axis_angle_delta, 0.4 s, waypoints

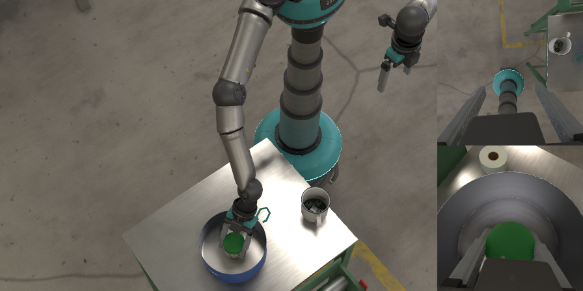R 396 -595 47, 20 -46 -87, -91 -42 1, 59. L 398 -54 438, 0 0 -100, 0 -100 0, 80. Camera 956 -901 1803, -43 24 -87, 58 81 -7

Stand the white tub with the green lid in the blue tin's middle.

right position: -0.1 0.0 0.0; rotation: -0.01 0.04 1.00 0.5; gripper: 7.8
left position: 0.0 0.0 0.0
